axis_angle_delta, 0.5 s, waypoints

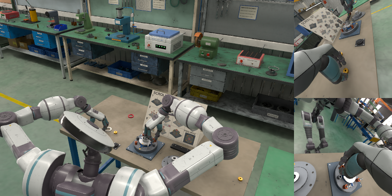R 638 -147 129, 0 -1 -100, -59 81 -1, 6, tips 22 44 153, 34 71 155, 9 70 155. L 722 274 44, 0 0 -100, -35 94 0, 31, tips 21 -32 153, 34 -83 154, 9 -84 155. Base. Camera -525 -457 1104, 83 25 -50, 29 -96 0

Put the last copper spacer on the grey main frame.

right position: -0.9 3.0 -0.5; rotation: 0.08 -0.01 1.00 5.8; gripper: 0.0; thumb: 0.0 0.5 -0.1; index: -0.1 -0.3 -0.1; middle: 0.0 -0.2 -0.1
left position: 0.0 0.0 0.0; gripper: 3.1; thumb: 0.0 -0.1 0.0; index: 0.0 -0.1 0.0; middle: 0.0 0.0 0.0
base: 0.0 0.0 0.0
